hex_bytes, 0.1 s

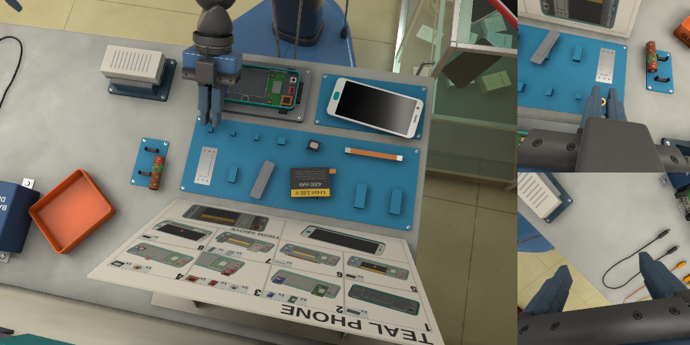R -500 574 420, 1 100 -10, -63 -7 -78, 94. L -157 729 304, -15 68 -72, -98 0 20, 11. Base. Camera 1620, -9 96 26, 100 9 0

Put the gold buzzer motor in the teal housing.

8008008008008008000007A2776762800800800E66800800800
